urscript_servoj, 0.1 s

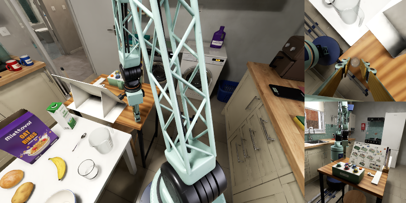R joints 16 25 142 1 13 -82, 480 -131 35, 0 0 -100, 91 -42 0, 39. Torso joints 85. Base. Camera 39 152 659, 52 -51 -69, -70 -71 0
servoj([0.2850, 0.4418, 2.4713, 0.0161, 0.2305, -1.4340])
rq_move(198)
set_torso([0.085])
set_base([0.000, 0.000, 0.0000])

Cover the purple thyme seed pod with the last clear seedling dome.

servoj([0.2878, 0.4018, 2.4429, 0.0129, 0.2981, -1.4204])
rq_move(204)
set_base([0.000, 0.000, -0.0001])
